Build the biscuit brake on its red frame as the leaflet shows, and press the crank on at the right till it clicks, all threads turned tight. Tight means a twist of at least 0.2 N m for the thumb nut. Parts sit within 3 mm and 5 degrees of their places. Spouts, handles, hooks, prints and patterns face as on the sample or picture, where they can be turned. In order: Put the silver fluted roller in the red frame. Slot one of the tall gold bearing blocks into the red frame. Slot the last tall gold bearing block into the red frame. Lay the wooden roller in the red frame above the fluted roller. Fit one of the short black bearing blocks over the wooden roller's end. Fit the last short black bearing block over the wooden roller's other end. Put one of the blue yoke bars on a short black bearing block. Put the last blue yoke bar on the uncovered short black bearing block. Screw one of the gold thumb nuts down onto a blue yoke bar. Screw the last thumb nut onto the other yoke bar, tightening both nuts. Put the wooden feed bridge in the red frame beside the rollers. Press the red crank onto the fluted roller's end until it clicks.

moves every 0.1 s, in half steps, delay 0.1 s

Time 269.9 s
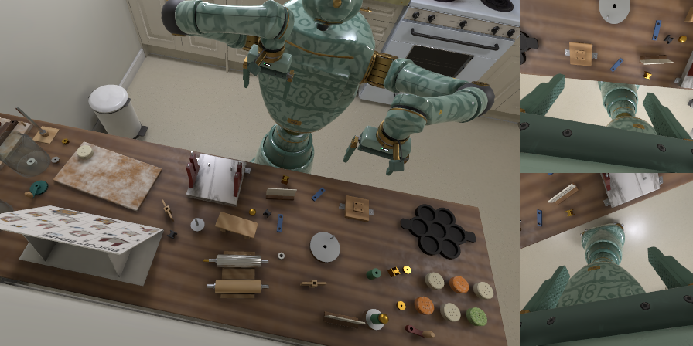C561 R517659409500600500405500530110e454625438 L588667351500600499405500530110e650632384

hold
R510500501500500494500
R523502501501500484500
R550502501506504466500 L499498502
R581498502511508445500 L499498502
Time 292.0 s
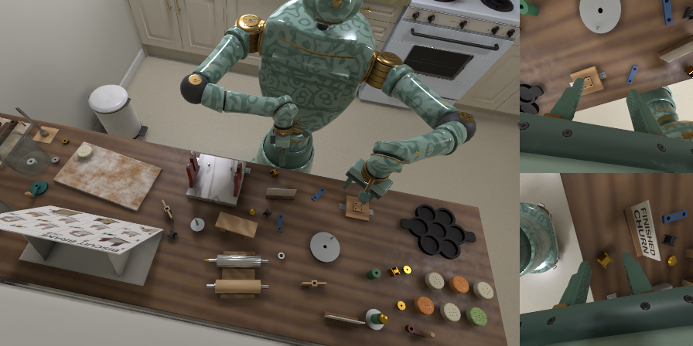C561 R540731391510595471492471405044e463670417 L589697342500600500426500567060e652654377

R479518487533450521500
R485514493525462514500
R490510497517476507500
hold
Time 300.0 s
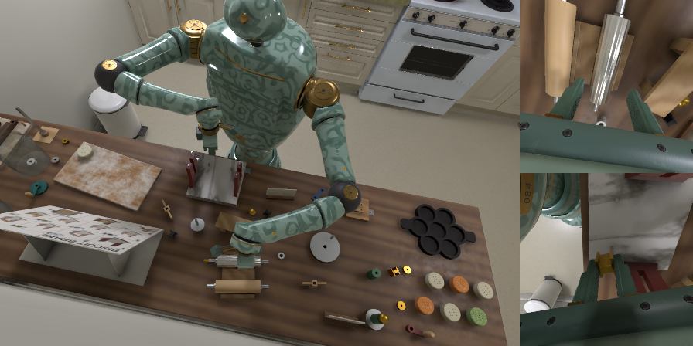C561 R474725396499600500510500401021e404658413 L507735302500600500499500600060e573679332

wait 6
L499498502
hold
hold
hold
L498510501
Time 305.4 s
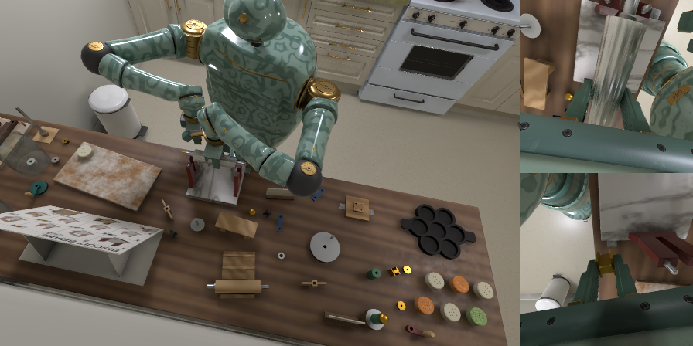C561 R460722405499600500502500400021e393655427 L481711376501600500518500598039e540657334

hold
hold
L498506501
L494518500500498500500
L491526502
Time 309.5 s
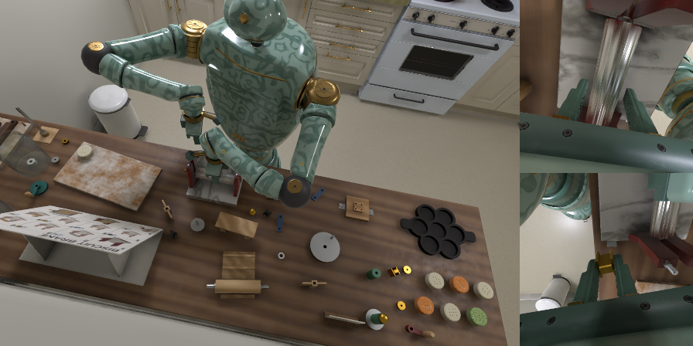C561 R460722405499600500502500400021e393655427 L479735376500600499516501599050e538674334

L502430499
L510424486501490498500e514442494
L523420473501480498494e534438491
L542424458498474499500e560440489
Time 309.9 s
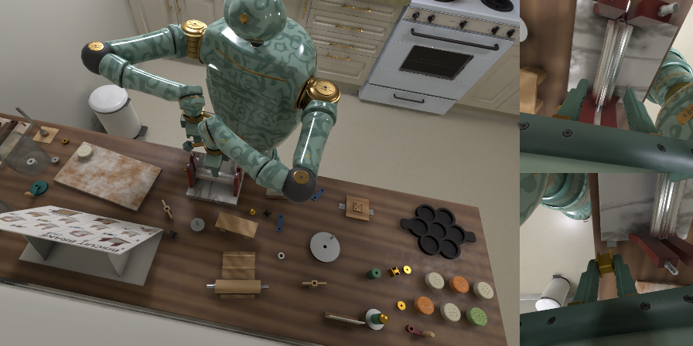C561 R460722405499600500502500400021e393655427 L480721374500600499513501599050e539665333

L559434445498468499500
L569446437500466500500
L575454433501466498500
L580464435501466498500
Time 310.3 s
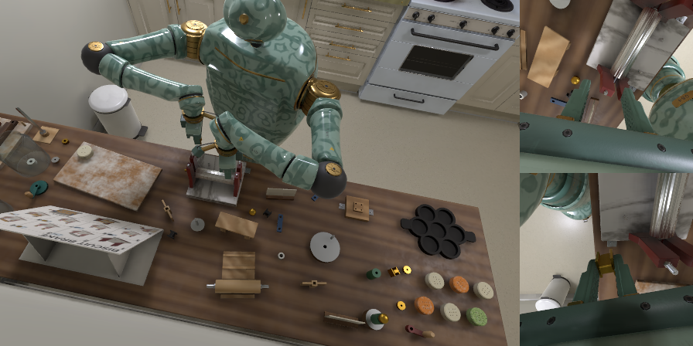C561 R460722405499600500502500400021e393655427 L492706363499600499491501600044e557653331

L584472436501464498500
L588480437500466500500
L592486438498466499500
L593494441499466498500
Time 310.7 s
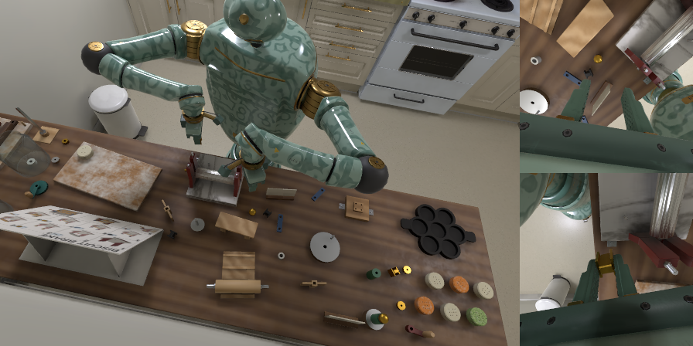C561 R460722405499600500502500400021e393655427 L513699348499600499463500593044e587650337

L593498442501466498500
L597502444501466498500
L598508446499464498500
L599512449499464498500
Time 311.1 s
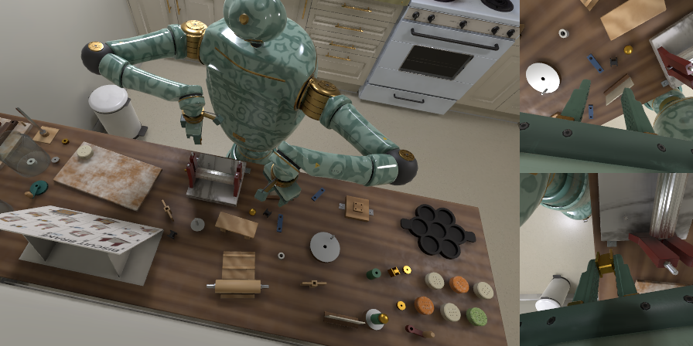C561 R460722405499600500502500400021e393655427 L531699337499600500443500582044e603654344

L599514450499466498500
L599520450501466498500
L600524453501466498500
L601526455499466498500
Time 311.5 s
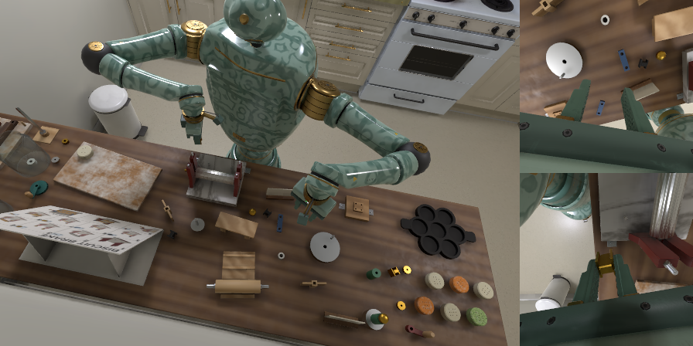C561 R460722405499600500502500400021e393655427 L552702326499600500423499564044e617661355

L601528457499466498500
L601530455499464498500
L601530457499464498500
L600532459499466498500
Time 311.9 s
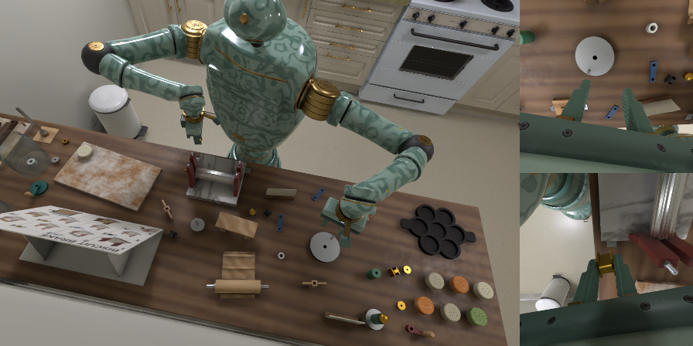C561 R460722405499600500502500400021e393655427 L574707317499600500409499542044e626666366

L600536461501466498500
L600538461501466498500
L601540462499466498500
Re500502500 L601540464499464498500e505510512
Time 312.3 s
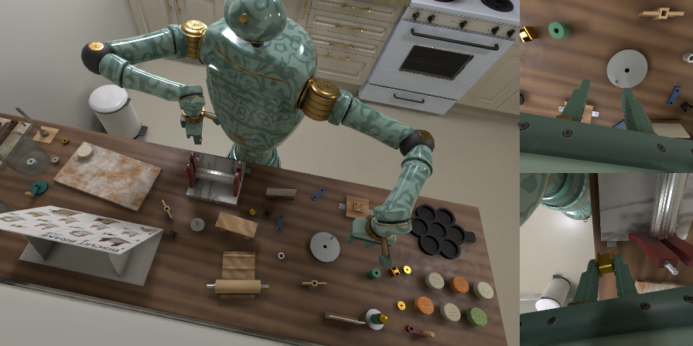C561 R460722405499600500502500400021e393655427 L595715309499600501402499517044e630668372

L600542466499464498500e501508504
L598544465499466498500e497502497
L598546467499466498500e491500487
L593548468499468498500
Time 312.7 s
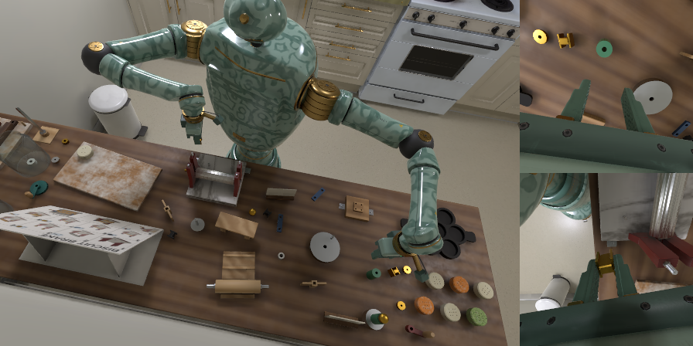C561 R460722405499600500502500400021e393655427 L617724301499600500400499491044e630669372

L586548472499470498500
L565540480499476498500
L541528489499484498500
L520514496
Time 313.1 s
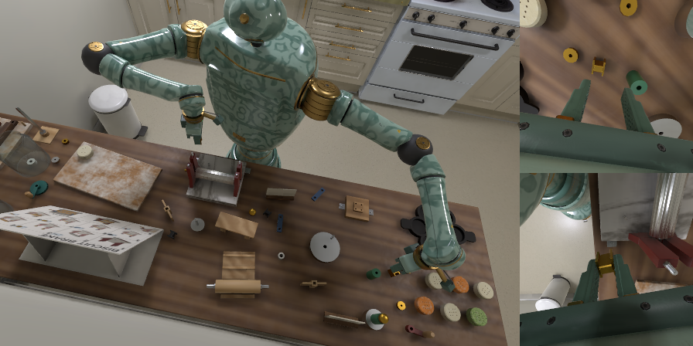C561 R460722405499600500502500400021e393655427 L634734296499600500405499469044e627668367

hold
L502500501499500498500
hold
hold
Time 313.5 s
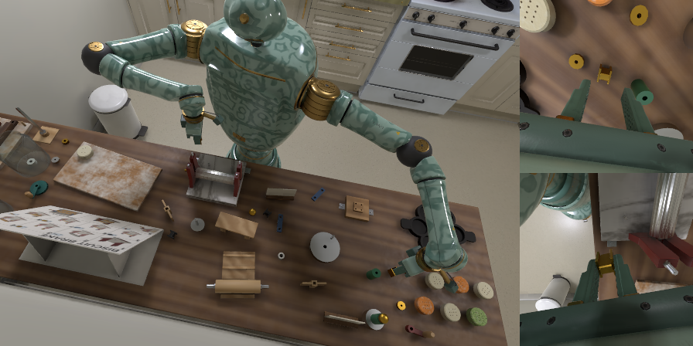C561 R460722405499600500502500400021e393655427 L636735295500600500406500467044e626668366

L501510502
L501524502
L503540503
L505552504
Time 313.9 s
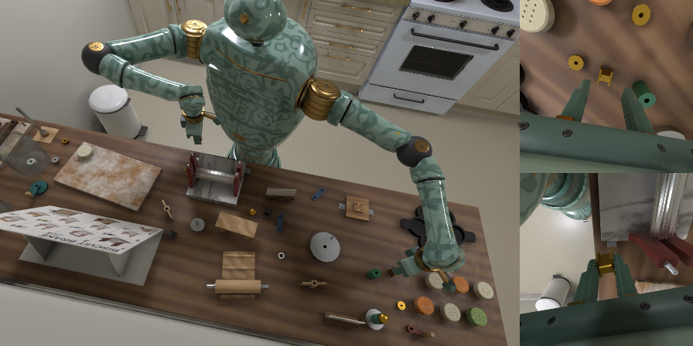C561 R460722405499600500502500400021e393655427 L636738295500600500406500467044e626668366

L503550503
L502540501
L500528500
L499518502
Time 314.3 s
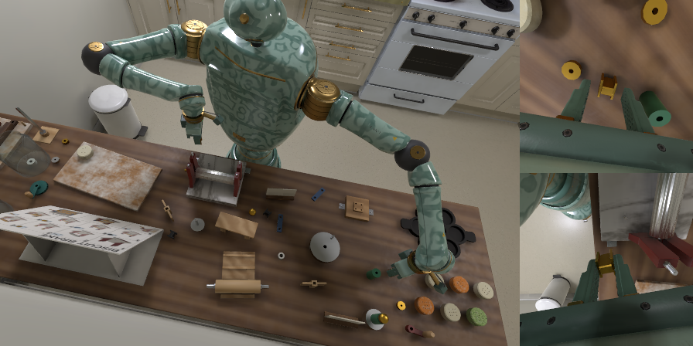C561 R460722405499600500502500400021e393655427 L637749295500600500406500467044e624669362

hold
hold
hold
L500500500500500500460
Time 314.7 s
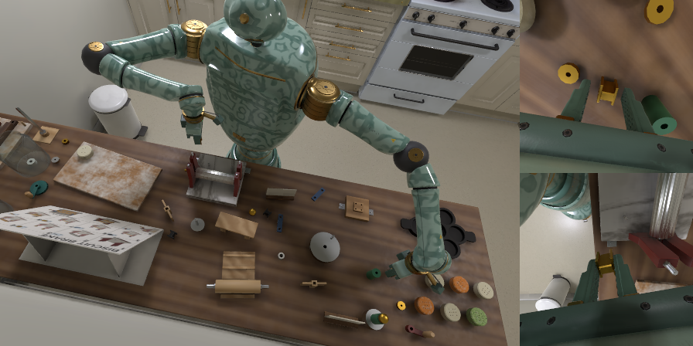C561 R460722405499600500502500400021e393655427 L637751296500600500406500467044e623669362

L500500500500500500460
L500500500500500500468
hold
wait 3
R499484498 L500488500
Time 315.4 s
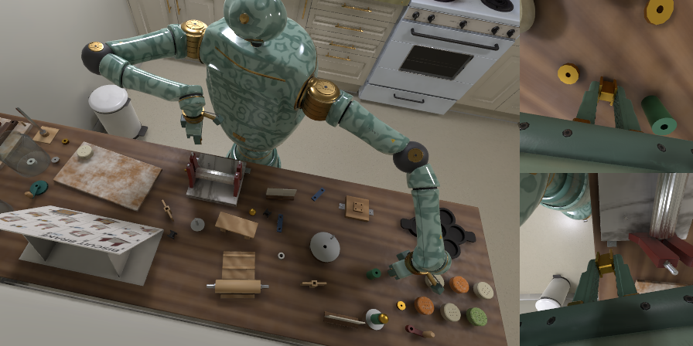C561 R460722405499600500502500400021e393655427 L637751295500600500406500467022e623669361

R496466493 L500476500
R487440488500504500500 L498456501500504500500
R477420485501506498500 L493438504500510500500
R460414481501508498500 L471424512500532500500
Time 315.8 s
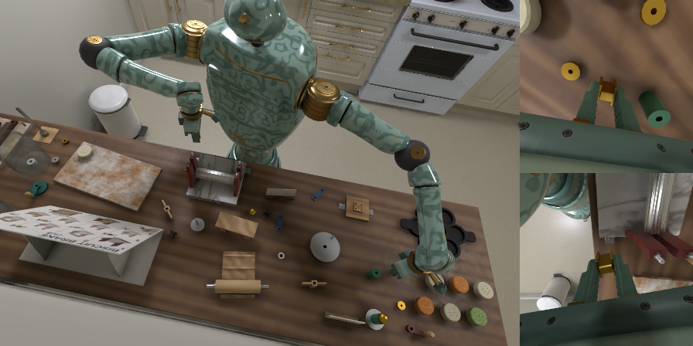C561 R458712403499600500500500400021e392646431 L637744295500600500405500469022e626669365

R441418482500512500500 L449418522500556500500
R427428484499516502500 L432424530500566500500
R419436486499520502500 L423434535502566501500
R412444486500522500500 L415444539502566501500e508510521
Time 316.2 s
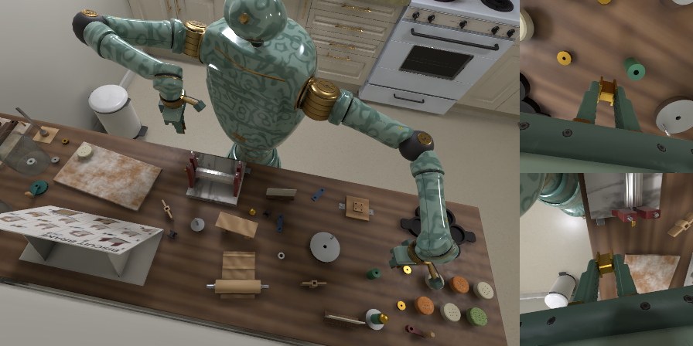C561 R447697399500600500492500400021e389640442 L627730299501600499400501503022e630669372

R410450487500524500500 L412450542502568501500
R405456488499526502500 L409456544502568501500
R401458489499530502500 L408464547504568501500
R401464489501532502500 L407470551504568501500
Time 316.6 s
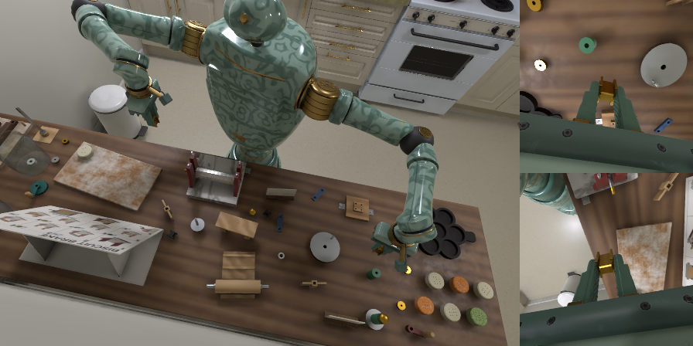C561 R425684396501600499472500404021e385637457 L606717309501600499417502556022e632670377

R399468488501534502500 L407472553502568501500
R397472488501534502500 L407476553502568501500e493498488
R397478488499536502500 L406480555504568501500e487500479
R396484483499538502500 L405482557504568501500
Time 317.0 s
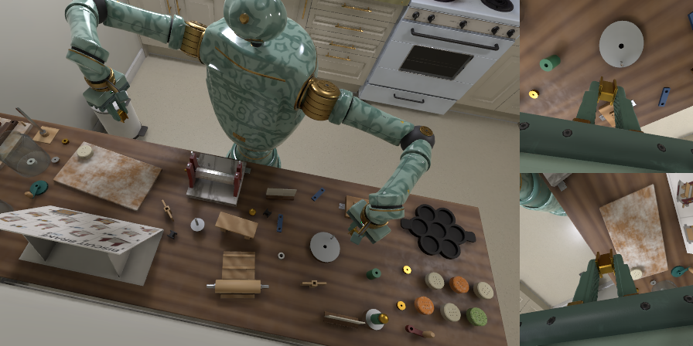C561 R406677393501600500452501413021e385637461 L588712318501600498449502586022e631669375

R406492480501540504500 L405484557504568501500
R449518474501540504500 L407488558504568501500
R503542470499540502500 L407488559503568503500
R552550474499540502500 L407490559501568502500
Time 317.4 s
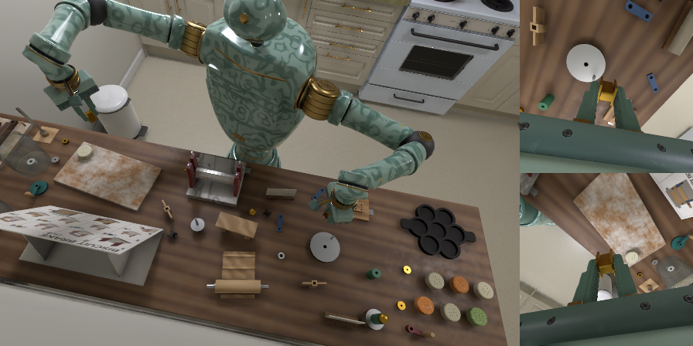C561 R389678387500600500426500433021e385638458 L565708331501600499505501600022e626666366

R582546483499540502500 L408492562502568501500
R595542489500540500500 L408492562504568501500
R599540490501538498500e504494487 L408492562504568501500e432466434
R599538490500538500500e514486467 L408494562504566501500e420464432
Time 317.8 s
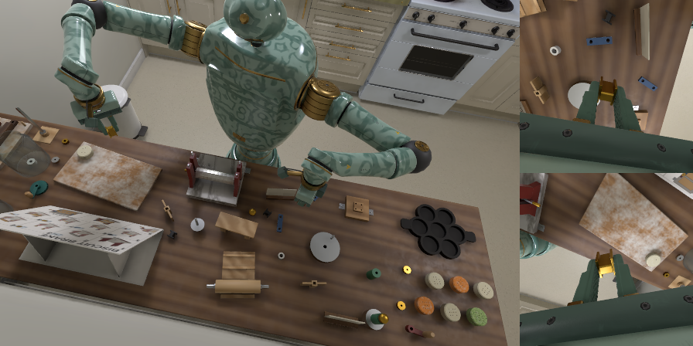C561 R404687384500600500411500455021e386637454 L548706342501600499547501588022e618662355

R601536491500538500500e521480458 L408494562502568501500e410466433
R600534493501538498500e525482453 L410496563501568502500
R600534493501536498500 L408496562503568503500
R602534493500534500500 L407498564504568501500
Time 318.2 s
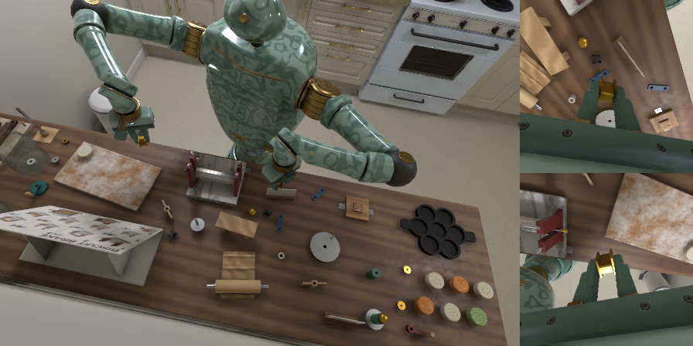C561 R428696382500600500401500486021e392632442 L525705356500600498587501549022e592653338

R600534493498532499500 L409498564502568501500
R598532494498530499500 L412500561502566501500
R589528496498526499500 L418504557504560501500
R564520496499518498500 L439510544504544501500
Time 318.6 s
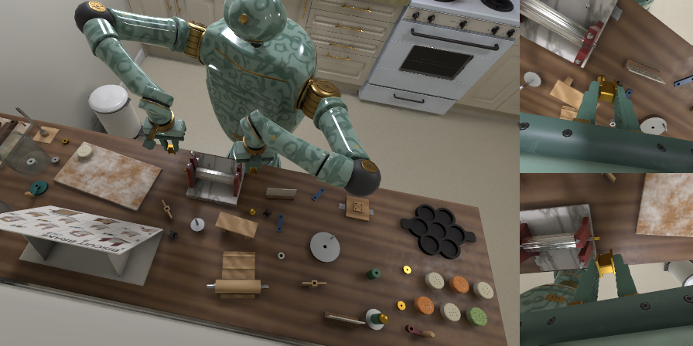C561 R447703381500600500400500507021e400629432 L507705367501600499600499507022e570651332

R539514497501512498500 L464512529501528502500
R519506499 L483508516501514502500
L496502507502506501500
hold
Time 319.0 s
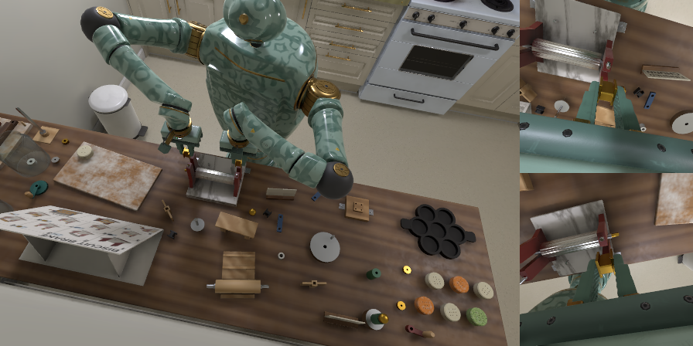C561 R457706380500600500401500517021e405628426 L498707373499600499599500483022e557654331

hold
L500508500
L500518500
L500526500
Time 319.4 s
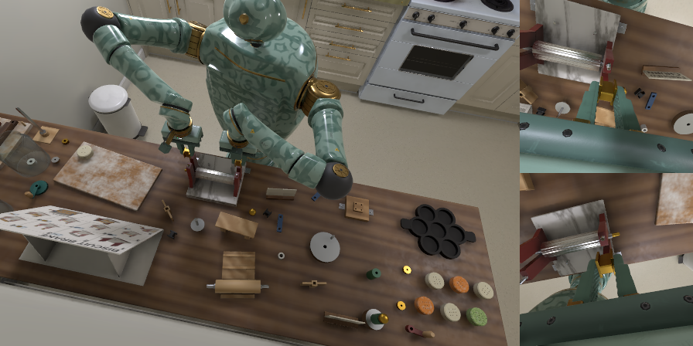C561 R457706380501600500401501517021e405628426 L498707373500600500598500482022e557655331

L498530499
L500526500499500502500
L500516500
hold
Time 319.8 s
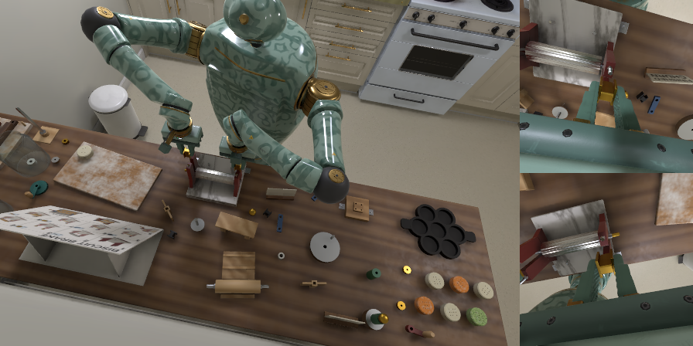C561 R457706380501600500401501517021e405628426 L498714372499600500598501482022e557660331

L499500502
hold
hold
L502502501
